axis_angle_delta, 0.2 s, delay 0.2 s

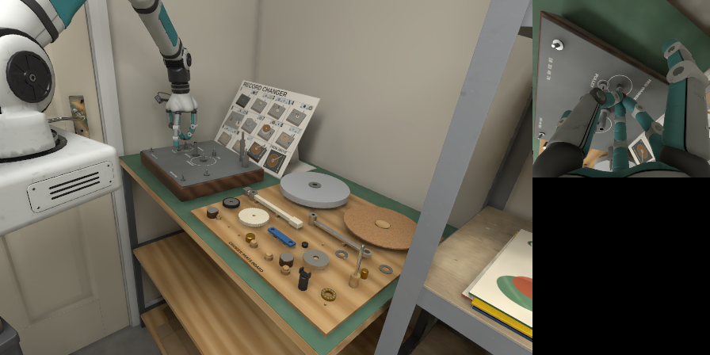R 650 212 100, 5 -5 -100, 68 -73 7, 4, tips 0 -9 146, 89 -29 145, 6 8 147, -7 7 147, -89 -29 145. Base. Camera -137 -542 436, 81 43 -41, 50 -86 8

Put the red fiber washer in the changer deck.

position: -0.1 -0.1 -0.4; gripper: 0.0; thumb: 0.0 0.9 -0.4; index: 0.1 0.0 0.0; middle: -0.6 -0.7 -0.5; ring: 0.7 -0.7 -0.5; little: 0.0 0.0 0.0
base: 0.0 0.0 0.0
